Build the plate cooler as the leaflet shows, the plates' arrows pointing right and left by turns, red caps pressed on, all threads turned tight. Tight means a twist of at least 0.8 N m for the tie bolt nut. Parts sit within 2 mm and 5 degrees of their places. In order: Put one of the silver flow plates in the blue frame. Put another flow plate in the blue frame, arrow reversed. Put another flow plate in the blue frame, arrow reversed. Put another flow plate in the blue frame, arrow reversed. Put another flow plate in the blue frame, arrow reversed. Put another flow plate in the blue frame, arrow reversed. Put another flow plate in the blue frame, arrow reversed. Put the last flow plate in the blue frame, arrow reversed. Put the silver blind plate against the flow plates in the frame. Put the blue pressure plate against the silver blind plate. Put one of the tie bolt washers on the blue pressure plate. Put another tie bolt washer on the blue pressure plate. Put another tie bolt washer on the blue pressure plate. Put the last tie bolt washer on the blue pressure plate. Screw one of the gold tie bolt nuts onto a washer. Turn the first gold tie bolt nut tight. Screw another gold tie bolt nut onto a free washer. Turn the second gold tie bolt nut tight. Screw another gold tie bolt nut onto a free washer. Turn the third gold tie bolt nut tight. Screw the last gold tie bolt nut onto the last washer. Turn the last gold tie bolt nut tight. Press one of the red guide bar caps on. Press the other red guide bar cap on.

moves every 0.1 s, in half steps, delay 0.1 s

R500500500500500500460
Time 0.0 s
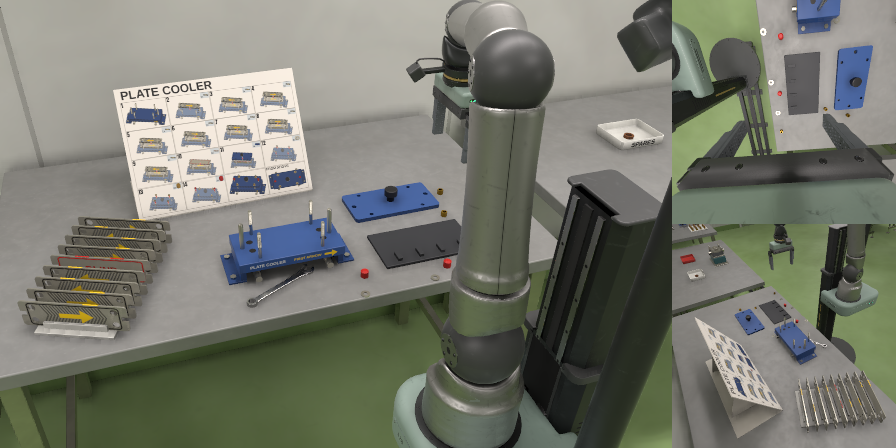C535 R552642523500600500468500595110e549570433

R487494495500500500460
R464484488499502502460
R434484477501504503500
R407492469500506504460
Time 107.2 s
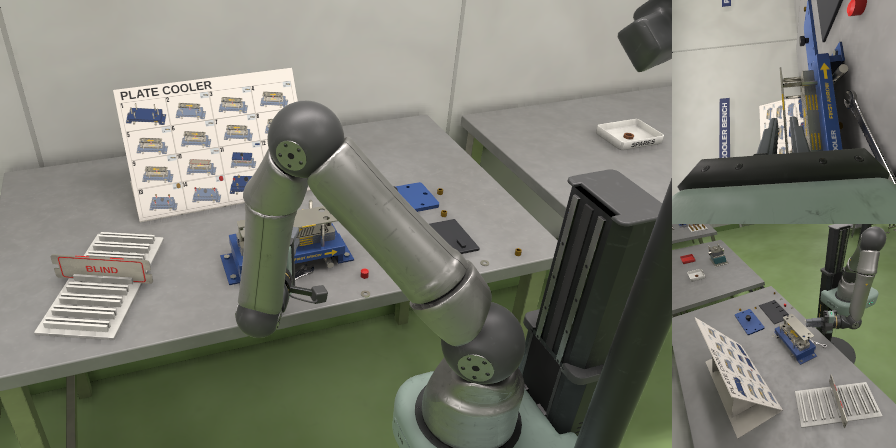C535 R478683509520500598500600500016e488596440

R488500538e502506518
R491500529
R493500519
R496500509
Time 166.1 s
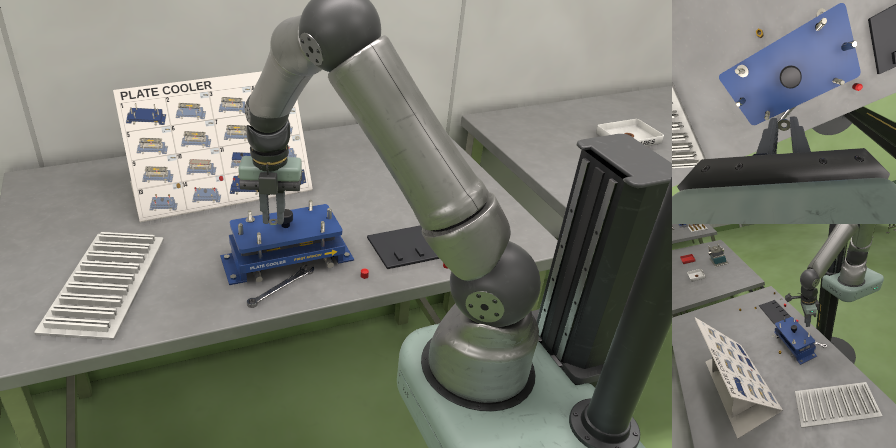C535 R465677509501600500600499496017e498562446

R480532501
R497522501
R500508500500500500500
hold
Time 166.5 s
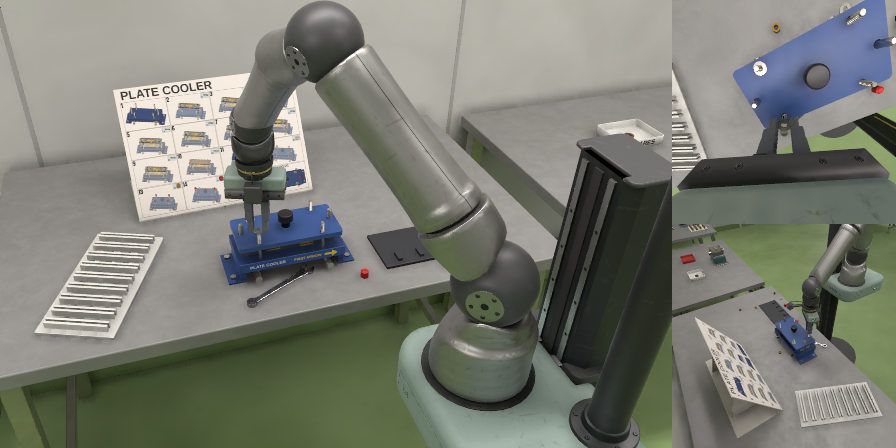C535 R460682509500600500600500498017e493566447

hold
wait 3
R500502500
R500508500
R500512500
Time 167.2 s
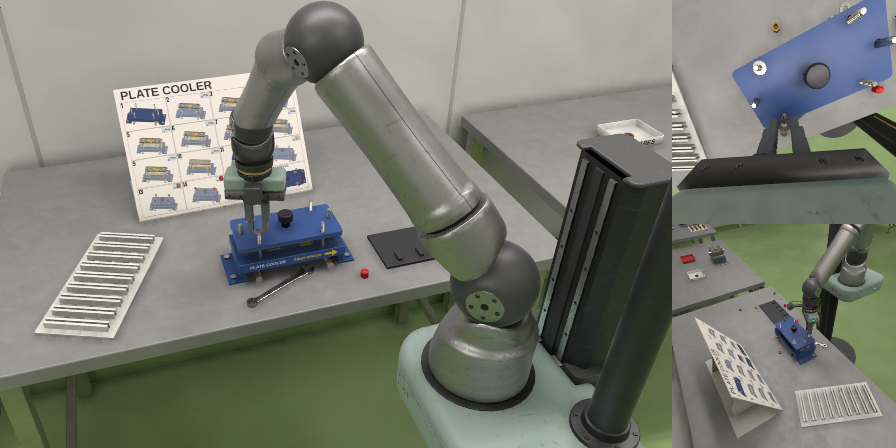C535 R460683509500600500600500498017e493566447

R500512500
R500512500
R500512500
R500512500
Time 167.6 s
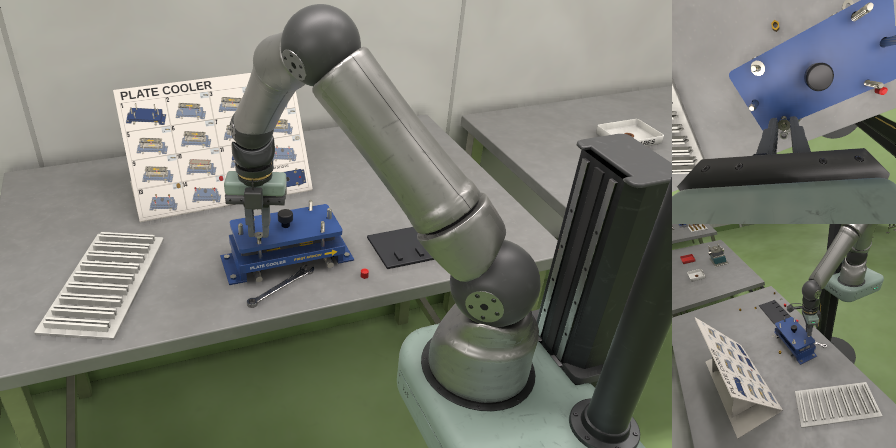C535 R460685509500600500600500498017e492568448

R500510500
R500510500
R500512500
R500512500
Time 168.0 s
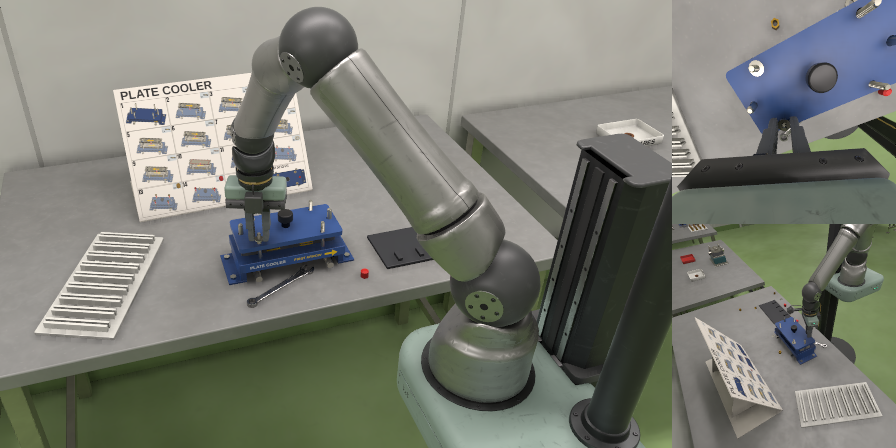C535 R460688509500600500600500498017e491569449

R500512500
R500508500
R500504500
hold
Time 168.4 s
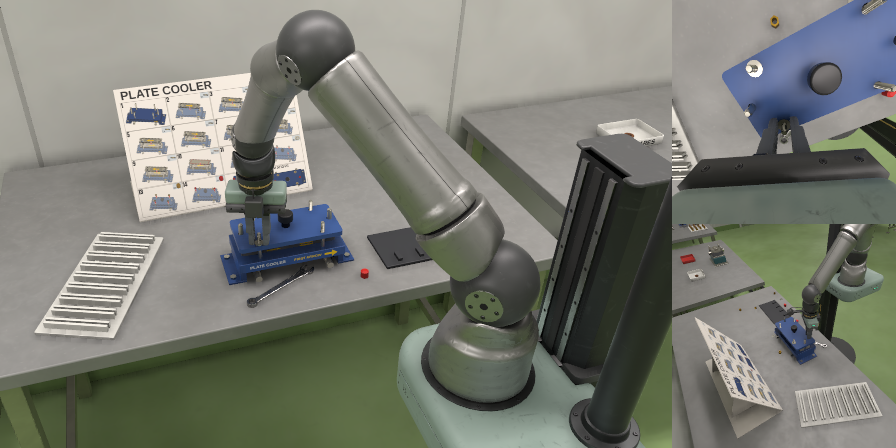C535 R460690509500600500600500498017e491570450

hold
R500502500500500500511
hold
hold
hold
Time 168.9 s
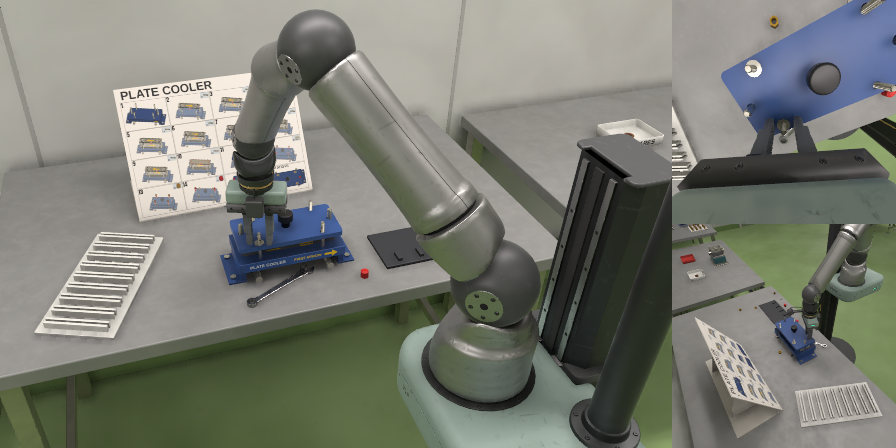C535 R461690509500600500600500498028e491570450

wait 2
R498474499
R506448502
R543444506500510500500
R582456510498522499500
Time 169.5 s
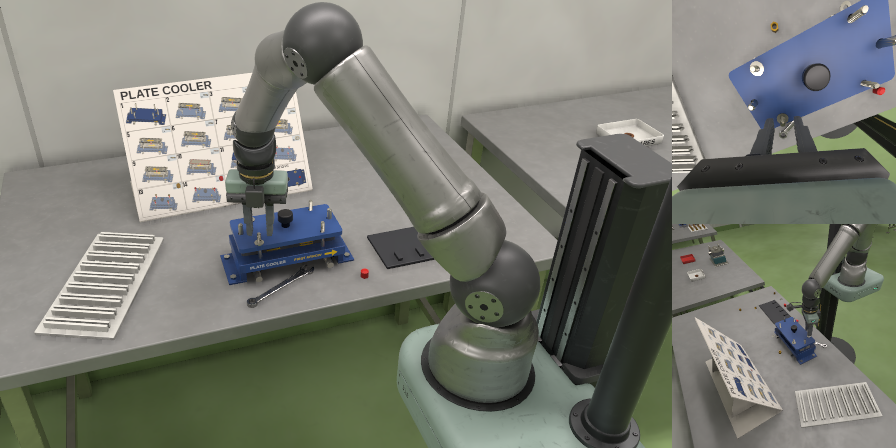C535 R462682510500600501600500497028e493567448

R609474512498528499500
R619492514500530500500
R619502514500530500500
R619506514500530500500
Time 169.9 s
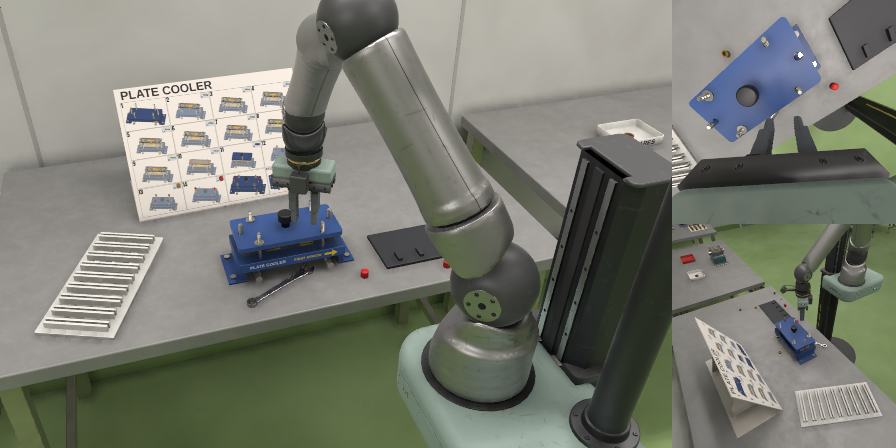C535 R486678512499600500597501475028e503559447

R621510514501530498500
R621514514501532498500
R619516514500532500500
R619516514500530500500
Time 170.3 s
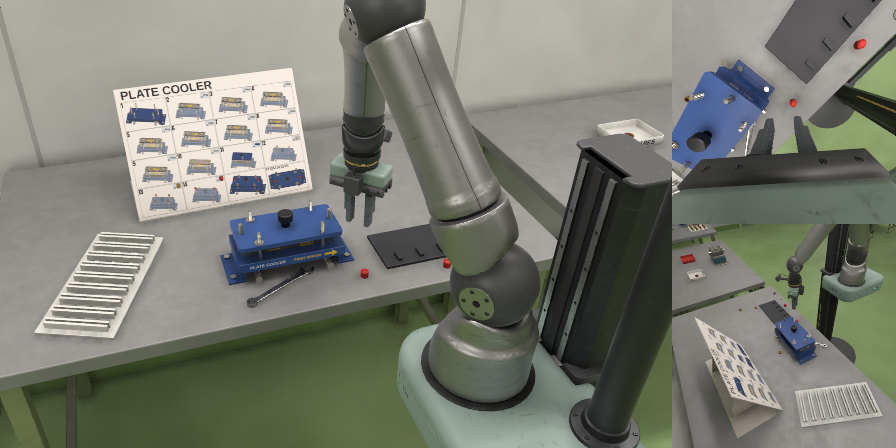C535 R513681515500600500588500453028e512556452

R619520514498530499500
R617522513498530499500
R617526513501530498500
R617528513501530498500
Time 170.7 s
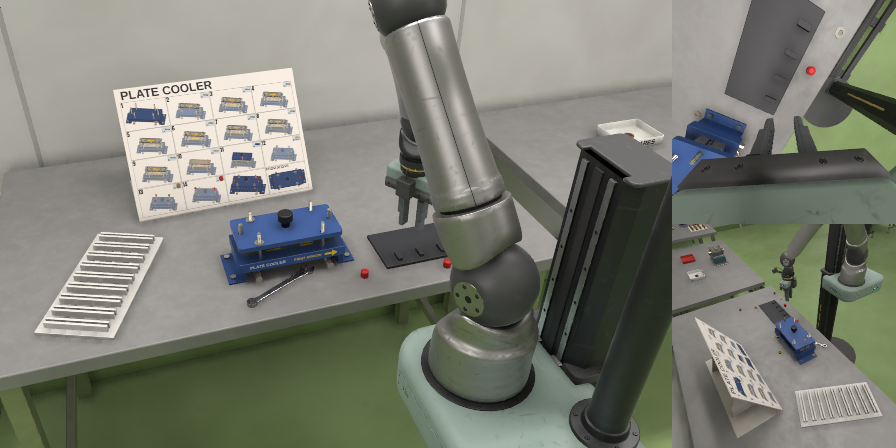C535 R540685518500600500575500434028e520557461

R615532512500528500500
R613536513500528500500
R606542513500528500500
R596548511501526498500
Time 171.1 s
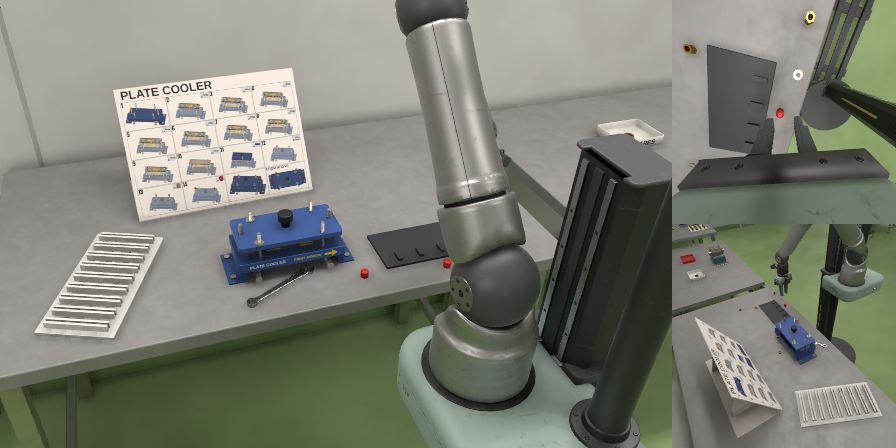C535 R565693521500600500558500419028e529563474

R570548508501518498500
R539542504500510500500
R516526502
hold
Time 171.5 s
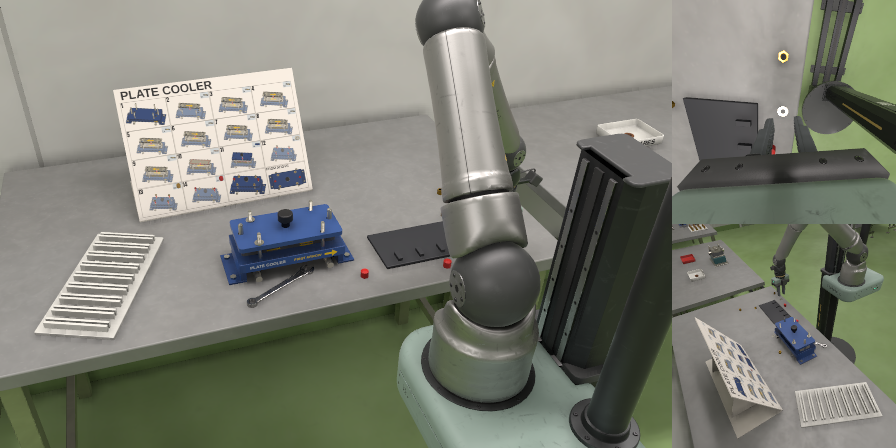C535 R578703522500600499548500412028e538571485

hold
hold
hold
R499522502500500500503
R500544504
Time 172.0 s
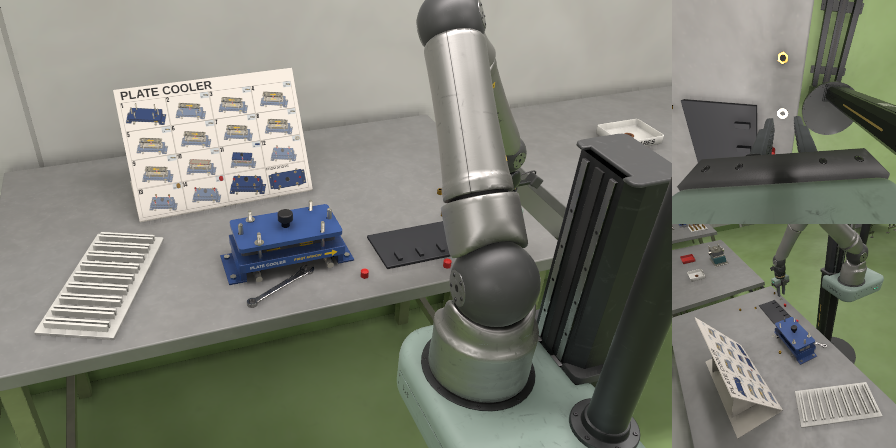C535 R578703522500600500548500412028e539572486

R501542503
R500528500
R500514500
hold
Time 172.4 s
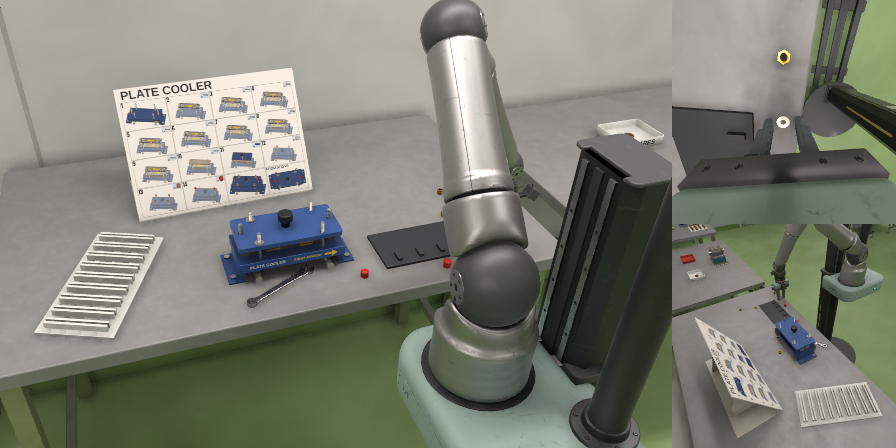C535 R578711522500600500548500412031e541577490

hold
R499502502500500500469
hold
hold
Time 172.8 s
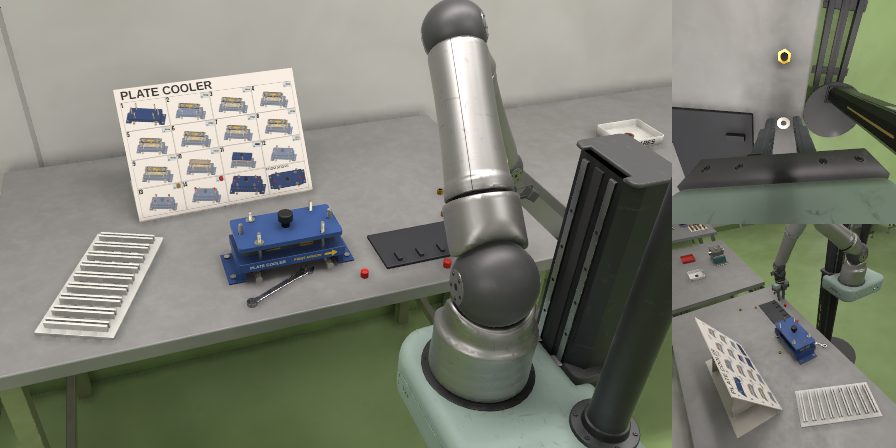C535 R578711522500600500548500412017e541577490

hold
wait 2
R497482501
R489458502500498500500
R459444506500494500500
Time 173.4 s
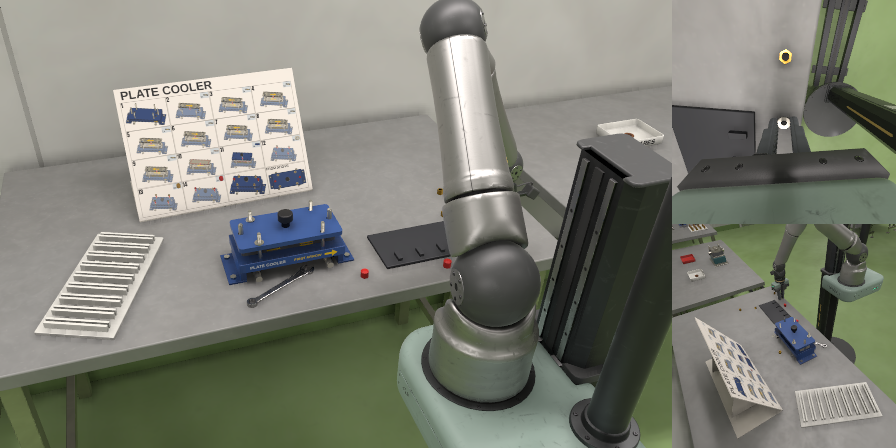C535 R578708523500600500548500413017e541576490

R429442511500492500500
R406444515500490500500
R397448516500488500500
R394452519500488500500
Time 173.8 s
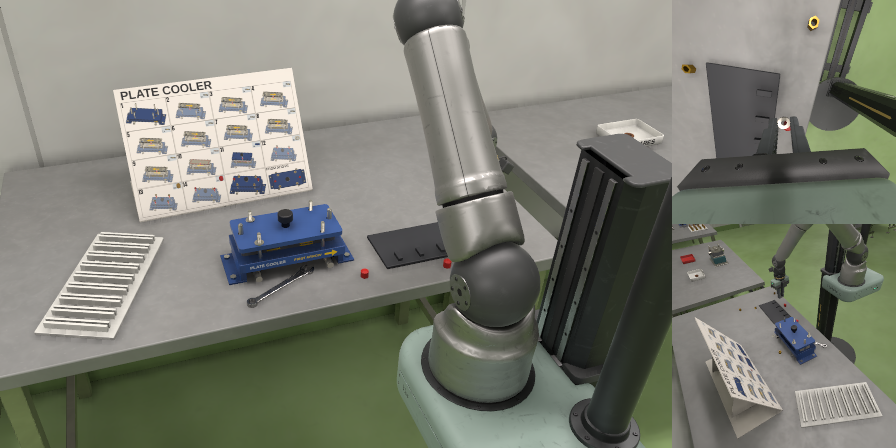C535 R561696525500600500554500416017e530568480

R391456520500488500500
R390460520500488500500
R390464520500488500500
R390466520500488500500
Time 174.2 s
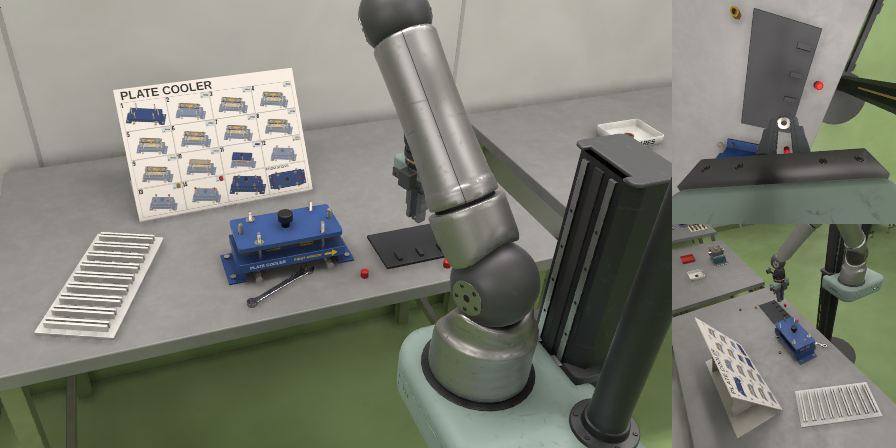C535 R537686530500600500562500421017e517564470

R388468519500486500500
R388470519500486500500
R386474518499488502500
R385480520499488502500
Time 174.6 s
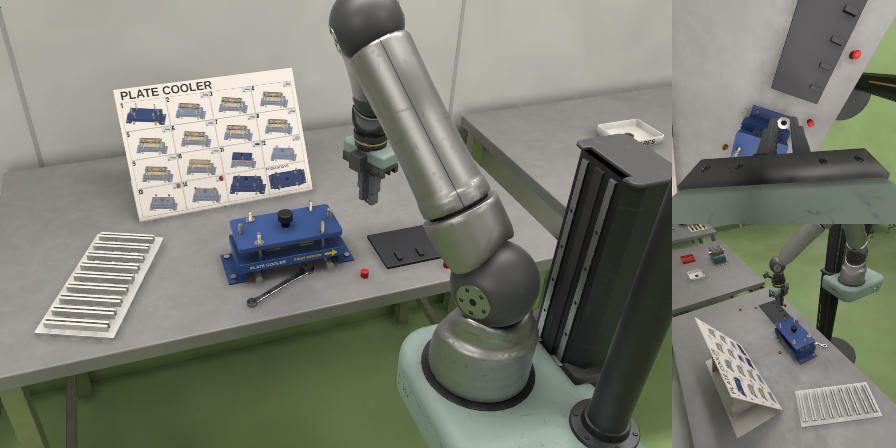C535 R512679534500600500569500428017e507565463

R388486519500486500500
R399498517500488500500
R420512514500492500500
R456526509502494501500
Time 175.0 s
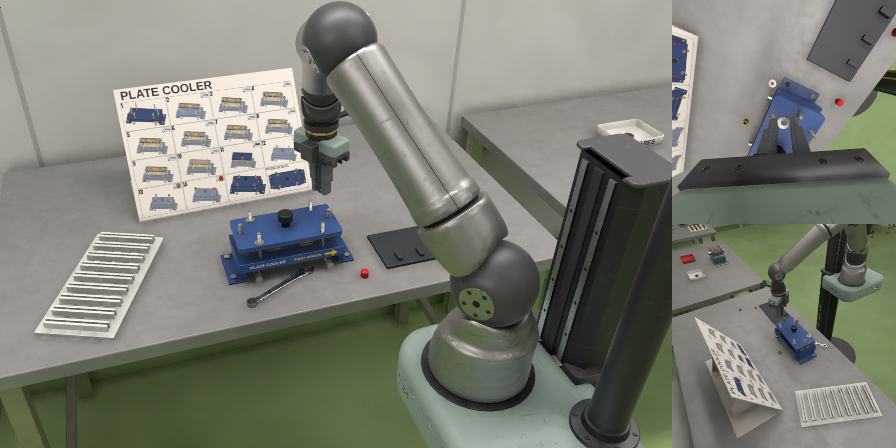C535 R489677538501600500576499435017e498570462

R484532502
R500520500499500502500
hold
hold
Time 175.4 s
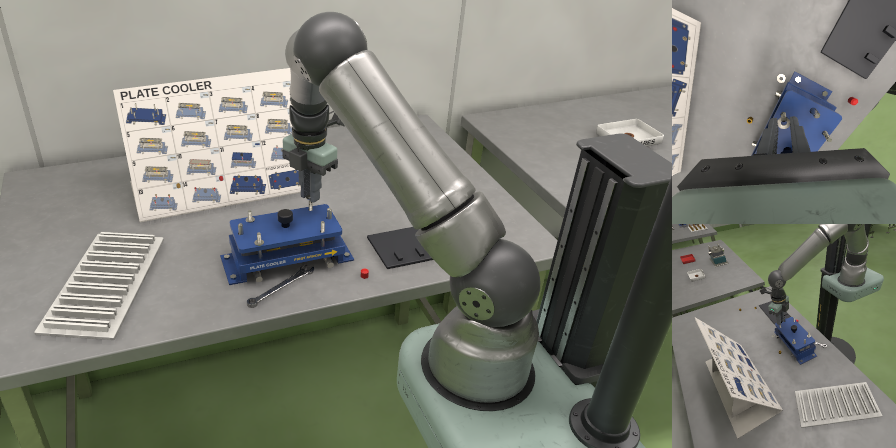C535 R485682539500600500577500436017e495575464

R500500500
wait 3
R500504500
R500508500
R500510500
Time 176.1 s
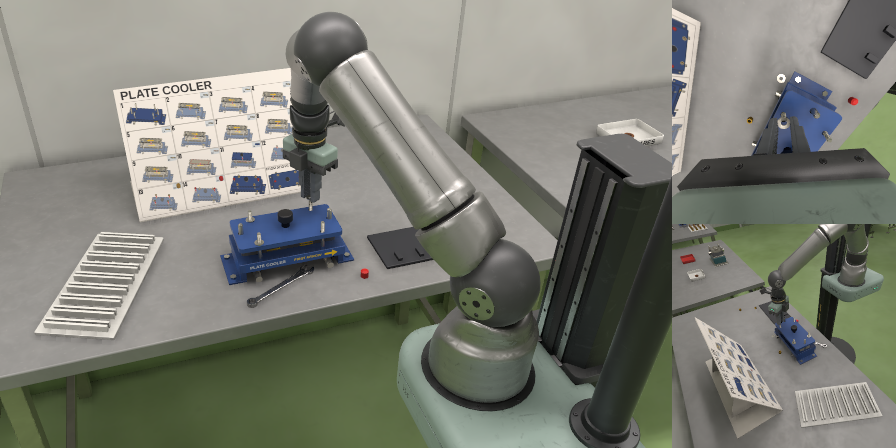C535 R485682539500600500577500436017e495575464

R500510500
R500510500
R500510500
R500508500
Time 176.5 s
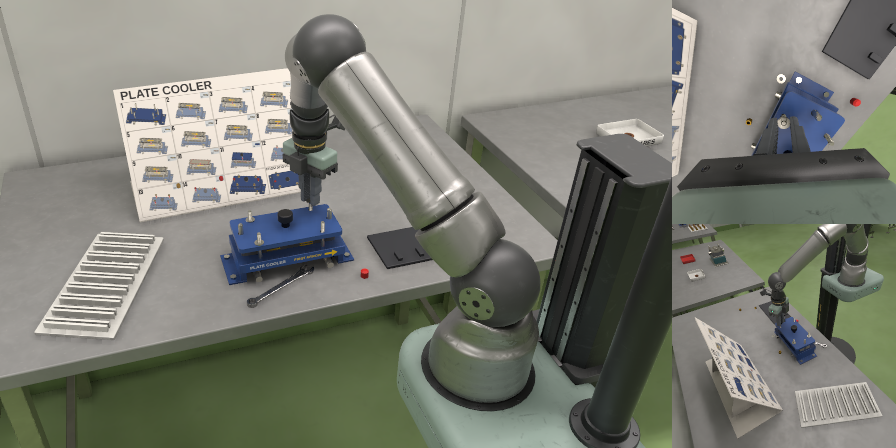C535 R485685539500600500577500436017e495576465

R500508500
R499510502
R499510502
R500510500
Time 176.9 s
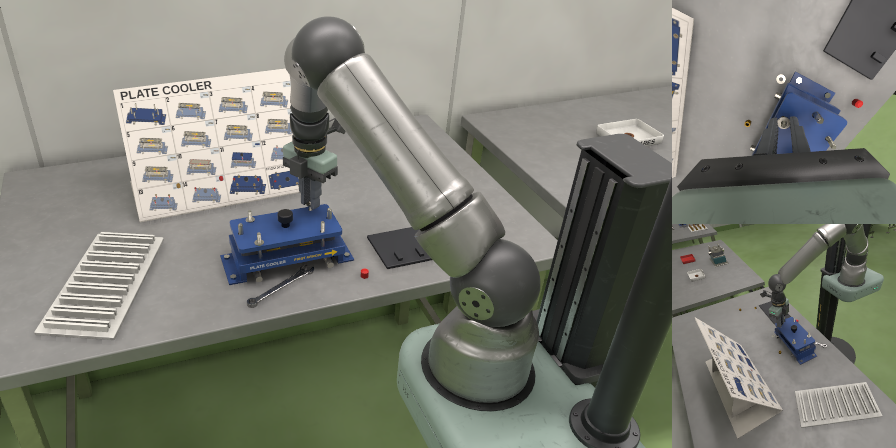C535 R485687539500600500577500436017e494577466

R501510498
R500510500
R500510500
R500508500
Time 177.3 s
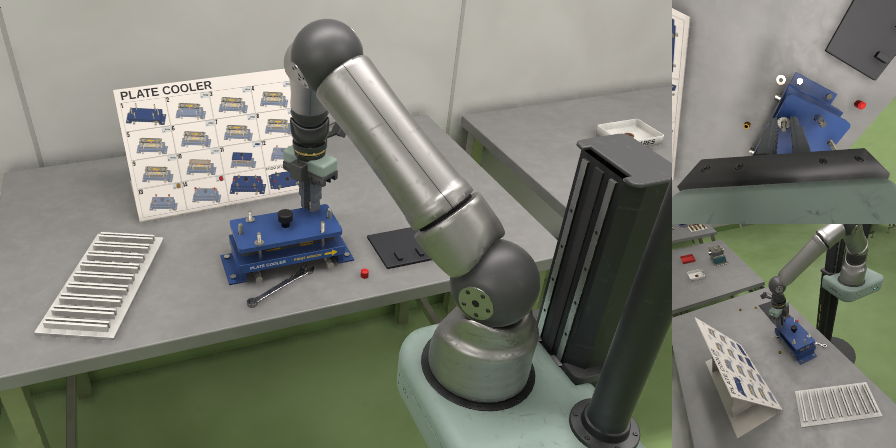C535 R485689539500600500577500436017e494578466

hold
hold
R500502500500500500511
hold
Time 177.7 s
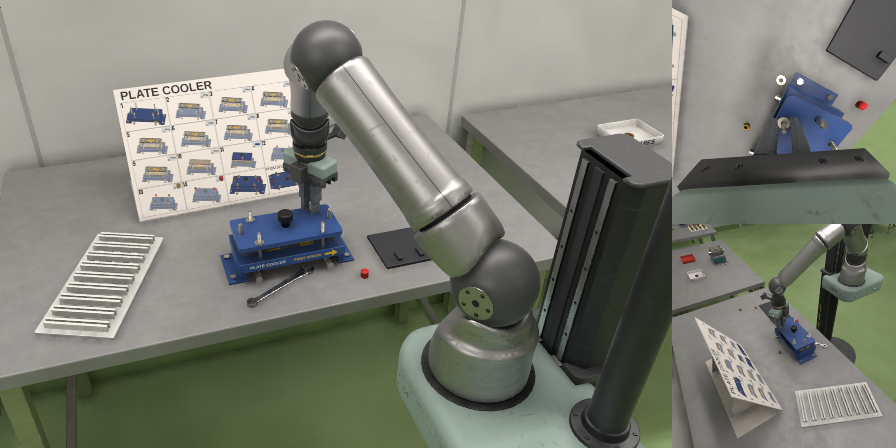C535 R485690539500600500577500436017e494578467

hold
hold
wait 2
R501474498
R502444501500496500500
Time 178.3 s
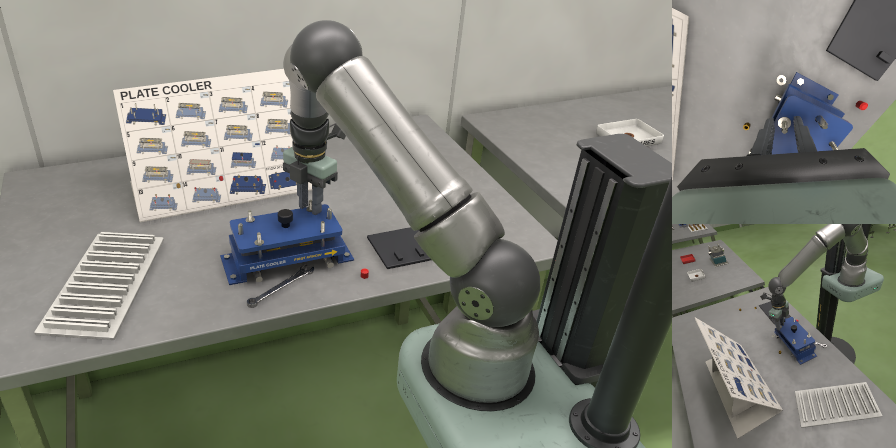C535 R485689539500600500577500436028e494578467

R505414508492476499500
R511400521484452496500
R516410530477432498500
R520434531470420499500
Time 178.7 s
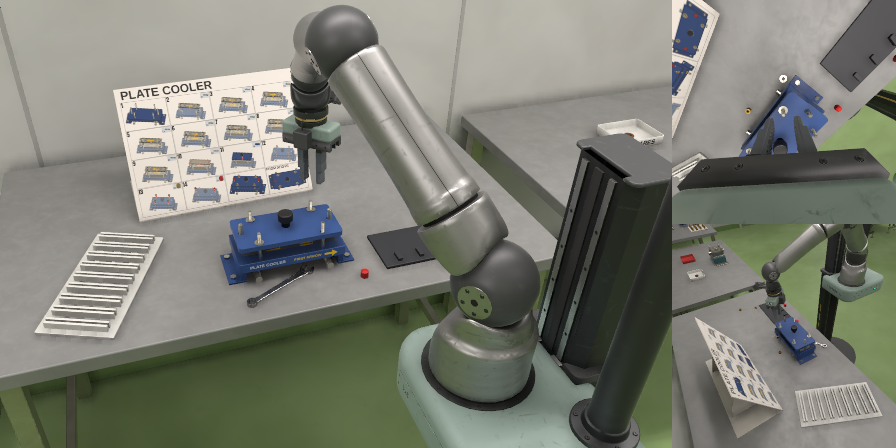C535 R486670542502600492591495458028e499573466

R521484536466418504500
R519534533467422509500
R516580525476440508500
R509608516484462507500
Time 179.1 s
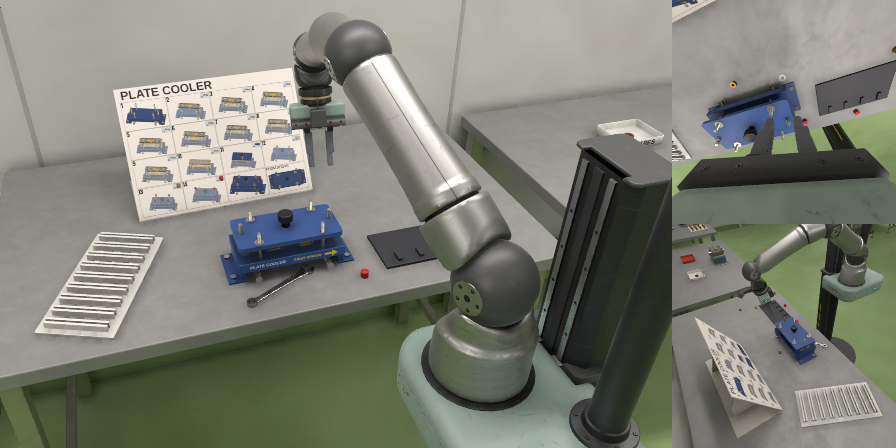C535 R491670549509596472598495517028e505582481

R505616508490478505500
R504612506495490502500
R500588500499496502500
R500562500
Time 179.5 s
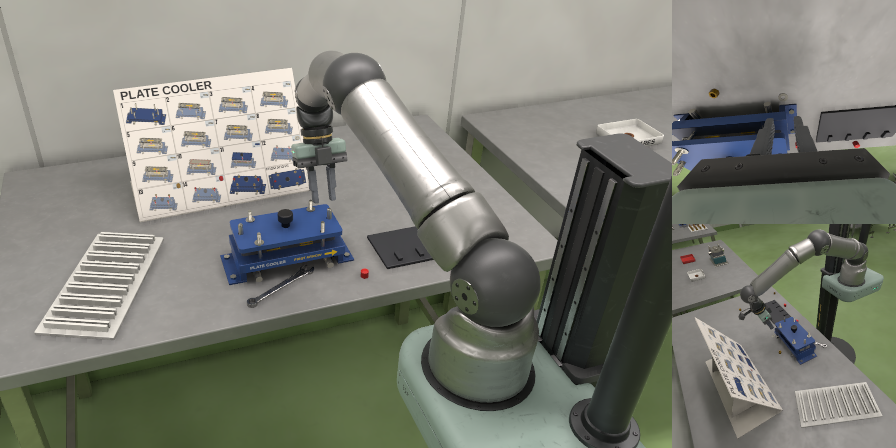C535 R492694551511594467595500532028e505598491

R502532501
hold
hold
hold
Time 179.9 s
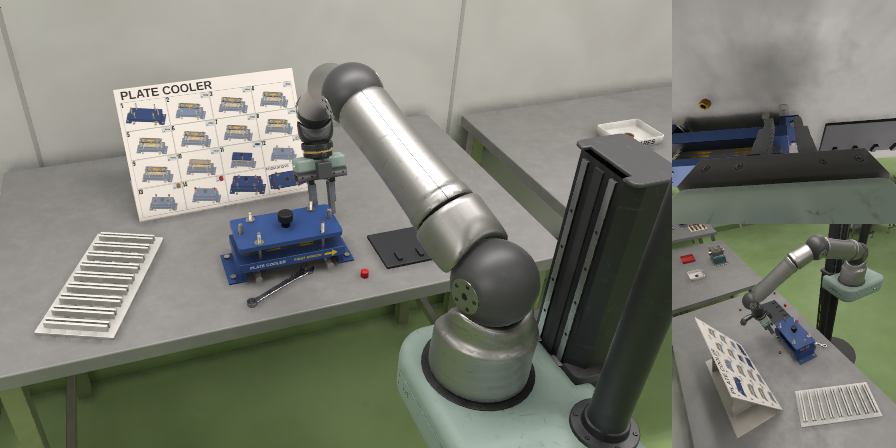C535 R492700551511594468595500533028e504603492

hold
R502518494500500500496
R504534489
R503540486
R502536488
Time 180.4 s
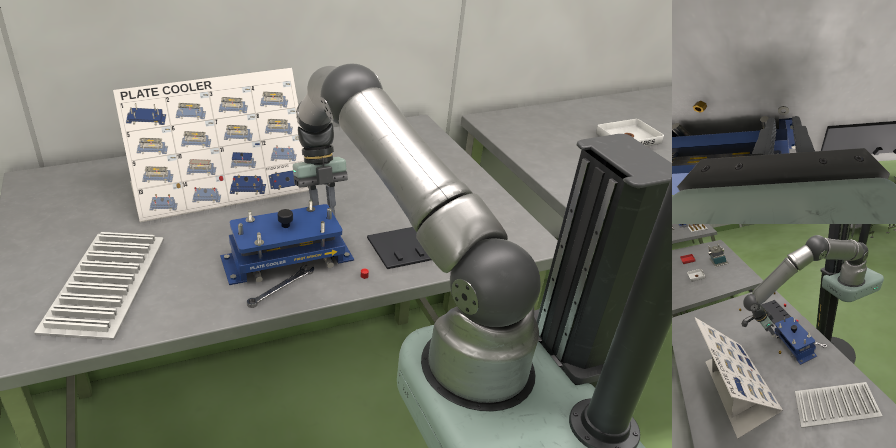C535 R492704550511594468595500532024e504604493

R504528491
R502518494
R501510496
hold
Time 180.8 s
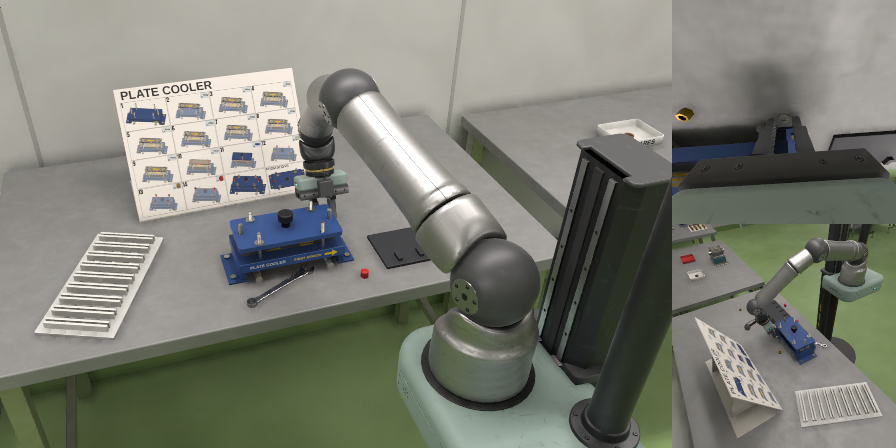C535 R493710548511594468595500532024e503606493

hold
R501502498500500500476
hold
hold
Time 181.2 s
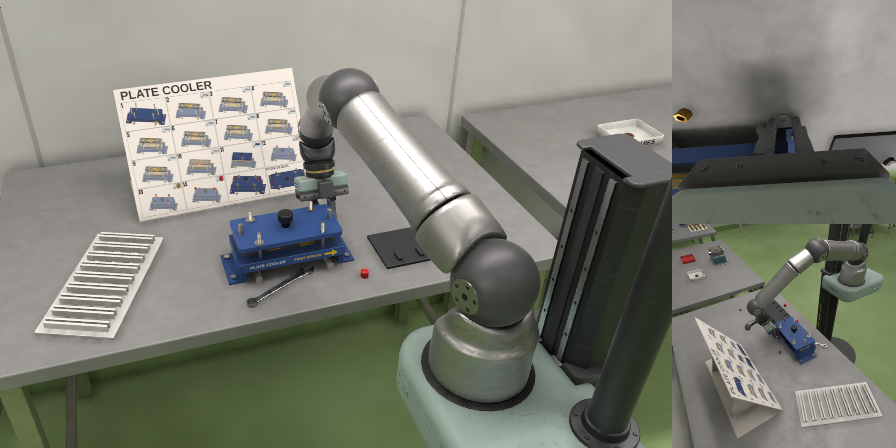C535 R493710548511594468595500532016e503605493

hold
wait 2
R498484506
R496464511
R495448513
